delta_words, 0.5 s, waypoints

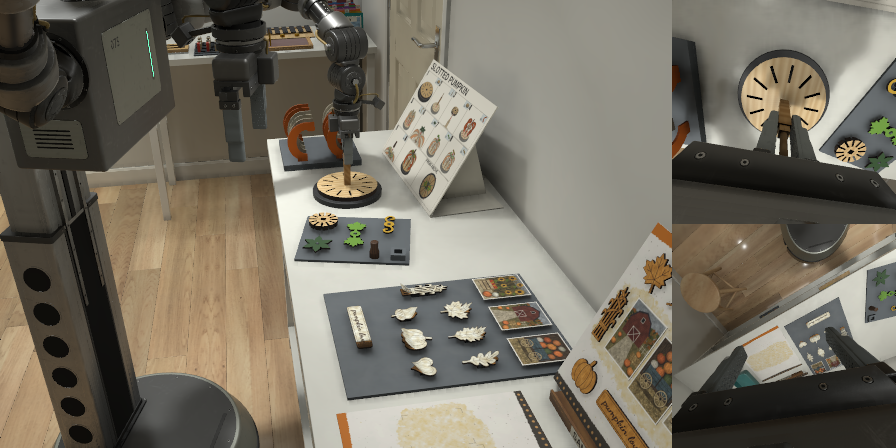R -129 341 878, 0 100 0, 14 0 99, 110. L 13 683 1591, 0 100 0, 12 0 -99, 17. Base. Camera 783, -1 48 88, 100 2 0

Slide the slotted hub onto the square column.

R right 0 L right 0 open 27 B500500500
